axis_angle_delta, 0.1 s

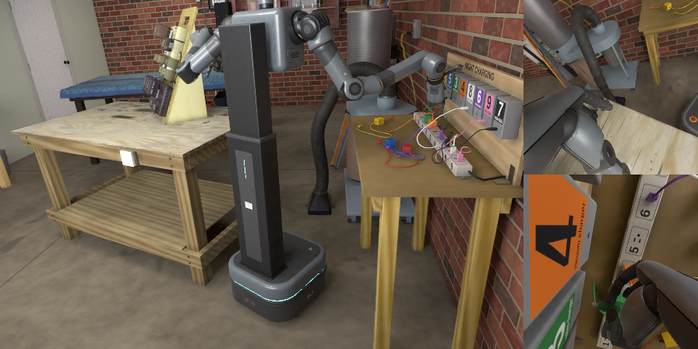R 528 -590 1031, 93 10 -36, -36 -2 -93, 0, tips 17 36 108, 25 58 110, 6 45 63, -14 43 56. L 181 521 1141, -21 -4 -98, -92 34 18, 71, tips 17 13 122, 29 -104 124, 6 -44 75, -13 -40 67. Base. Camera -1244 -1138 1438, 66 64 -39, 67 -74 -8

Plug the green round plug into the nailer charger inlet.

right position: 0.6 -0.8 0.0; rotation: 0.31 0.09 0.95 1.5; gripper: 0.0; thumb: 0.1 0.5 -0.2; index: 0.0 -0.5 -0.3; middle: 0.0 0.0 0.0; ring: 0.0 -0.1 0.1
left thumb: 0.0 0.0 0.0; index: 0.0 -0.2 0.0; middle: 0.0 0.0 0.0; ring: 0.0 0.0 0.0
base: 0.0 0.0 0.0
